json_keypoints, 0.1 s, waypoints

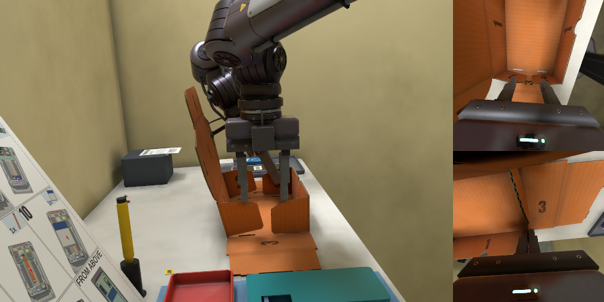R 334 -254 43, -42 2 -91, -6 -100 0, 2. L 375 -42 75, 3 0 -100, -100 3 -3, 52. Base. Camera 417 639 278, 2 -98 -19, -100 0 -8
{"right": {"points": [384.7, -256.9, 152.4, 335.0, -243.0, 43.5, 333.8, -265.2, 43.5]}, "left": {"points": [372.3, -41.0, 194.9, 339.6, -40.5, 74.0, 411.2, -42.6, 75.8]}, "base": [0.0, 0.0, 0.000]}

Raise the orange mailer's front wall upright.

{"right": {"points": [383.2, -257.2, 147.3, 334.0, -244.1, 38.1, 332.7, -264.1, 38.2]}, "left": {"points": [377.0, -40.1, 182.8, 341.1, -38.7, 64.3, 401.8, -40.4, 61.5]}, "base": [-0.3, -0.4, 0.000]}
